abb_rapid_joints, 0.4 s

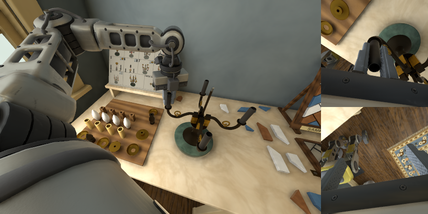R joints 24 116 14 109 129 -115 26, 250 -390 441, 0 0 -100, 0 -100 0, 110. L joints 112 55 -105 116 -77 87 109, 389 217 232, 0 -1 -100, 77 -64 0, 19. Torso joints 473. Base. Head 36 44. Camera 106 49 510, 58 43 -69, 59 -80 0
T_ROB_R: MoveAbsJ [23.8,115.5,14.1,109.5,129.0,-115.2,26.3], vmax, fine, tool0;
T_ROB_R: g_MoveTo 110.0;
T_ROB_L: MoveAbsJ [111.9,55.2,-105.3,116.3,-77.4,86.8,109.2], vmax, fine, tool0;
T_ROB_L: g_MoveTo 18.7;
Set_torso [472.6];
Set_base [0.0,0.0,0.0];
Set_head [36.5,43.6];

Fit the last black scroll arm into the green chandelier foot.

T_ROB_L: MoveAbsJ [111.9,54.7,-105.4,115.9,-77.3,87.2,108.8], vmax, fine, tool0;
T_ROB_L: g_MoveTo 35.7;
